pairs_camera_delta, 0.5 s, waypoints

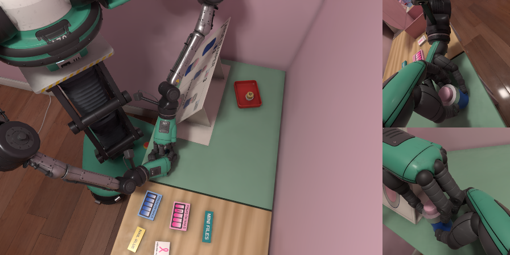R -107 87 989, 1 -44 90, 100 3 0, 31, tips 17 23 124, 24 69 125, 7 68 125, -10 43 56, -22 41 51. L -107 62 957, -3 45 89, 15 -88 45, 38, tips 18 -17 124, 24 -70 125, 5 -71 126, -10 -40 60, -21 -40 54. Base. Camera 939, 2 -46 -89

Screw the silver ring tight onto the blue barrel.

R: position x=-1 y=+1 z=+2 rotation rx=-0.1 ry=-0.2 rz=-0.1 grip=-15 thumb thumb_x=+1 thumb_y=+28 thumb_z=-9 index index_x=-2 index_y=-16 index_z=-5 middle middle_x=-2 middle_y=-12 middle_z=-4 ring ring_x=+0 ring_y=+0 ring_z=+0 little little_x=+1 little_y=-1 little_z=+1 | L: position x=+2 y=+1 z=+0 rotation rx=+0.0 ry=-0.1 rz=-0.3 grip=+11 thumb thumb_x=-3 thumb_y=+3 thumb_z=+0 index index_x=+0 index_y=-7 index_z=+1 middle middle_x=+0 middle_y=-7 middle_z=+0 ring ring_x=+0 ring_y=+0 ring_z=+2 little little_x=+0 little_y=+0 little_z=+2 | base forward=+0 left=+0 turn_left=+0.0
